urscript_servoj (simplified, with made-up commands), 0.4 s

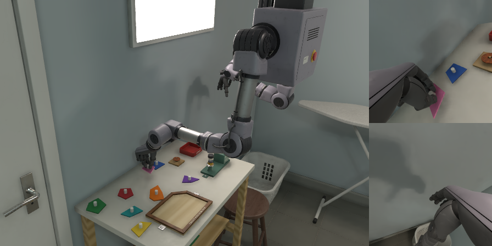R joints 3 12 110 -12 -81 41, 479 -387 1079, 6 1 -100, 78 -62 4, 96, tips 15 -12 123, 26 105 124, 5 106 125, -16 106 122, -40 102 103. L joints -6 10 95 17 -53 -12, 441 309 909, -1 0 -100, -98 18 1, 5, tips 15 -37 124, 21 -57 125, 5 -56 126, -12 -42 56, -27 -39 52. Torso joints 666. Base. Camera -421 1202 1671, 55 -73 -41, -80 -61 2
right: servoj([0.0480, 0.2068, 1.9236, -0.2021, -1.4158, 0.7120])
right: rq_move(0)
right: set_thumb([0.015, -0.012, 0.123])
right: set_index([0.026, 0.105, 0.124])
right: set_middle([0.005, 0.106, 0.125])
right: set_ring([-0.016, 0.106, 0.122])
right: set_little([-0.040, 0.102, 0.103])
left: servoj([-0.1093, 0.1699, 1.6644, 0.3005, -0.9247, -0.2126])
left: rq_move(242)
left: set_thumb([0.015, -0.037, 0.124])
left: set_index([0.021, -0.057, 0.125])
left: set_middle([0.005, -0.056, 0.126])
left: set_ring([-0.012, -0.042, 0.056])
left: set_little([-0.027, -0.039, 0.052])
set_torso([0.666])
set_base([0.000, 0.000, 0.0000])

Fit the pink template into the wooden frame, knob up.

left: servoj([-0.1139, 0.1613, 1.6651, 0.2675, -0.9171, -0.1708])
left: rq_move(255)
left: set_thumb([0.015, -0.048, 0.121])
left: set_index([0.021, -0.051, 0.123])
left: set_middle([0.005, -0.050, 0.123])
left: set_little([-0.027, -0.039, 0.051])
